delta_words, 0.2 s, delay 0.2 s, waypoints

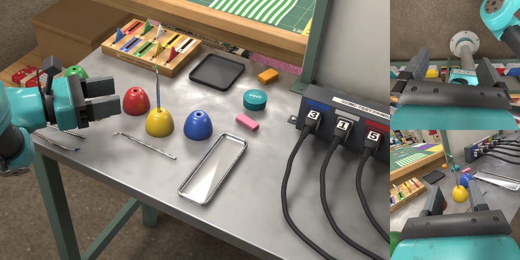R -145 591 727, 95 1 30, 30 0 -95, 50. L -461 403 696, 0 100 0, 74 0 -67, 94. Camera 697, 1 68 73, 100 -2 0

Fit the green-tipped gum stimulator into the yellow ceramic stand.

done
